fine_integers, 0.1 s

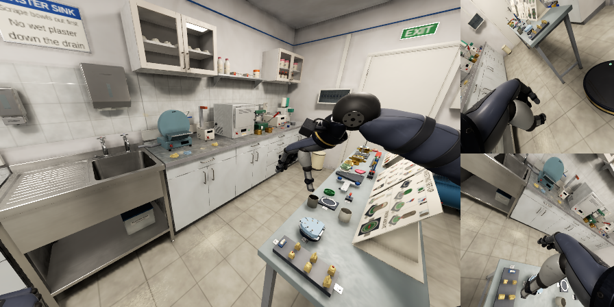R 419 -375 347, 0 0 -100, 100 0 0, 96, tips 15 -12 123, 21 106 124, 4 106 125, -13 107 122, -28 104 102. L 423 249 126, -1 0 -100, -19 98 0, 13, tips 15 -27 125, 15 -66 125, 6 -44 74, -10 -40 67, -21 -39 60. Base. Head -25 21. Camera 139 -38 572, 85 -40 -36, -43 -91 0
41890,-37486,34707,-22199,-22201,33,9600,1493,-1206,12306,2111,10566,12423,395,10634,12532,-1254,10670,12162,-2815,10436,10223,42306,24874,12560,2946,-31221,-29,1271,1468,-2722,12454,1498,-6616,12549,635,-4371,7416,-1001,-4035,6658,-2102,-3937,5978,0,0,0,-4392,3623

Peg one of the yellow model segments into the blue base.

41535,-37583,34819,-22209,-22221,-14,9600,1492,-1200,12307,2112,10562,12425,393,10631,12533,-1256,10666,12164,-2816,10434,10224,42011,24798,12722,2955,-31261,-42,1303,1440,-2688,12483,1470,-6667,12569,624,-4370,7355,-1005,-4035,6659,-2071,-3940,5990,3825,-129,-718,-4394,3622
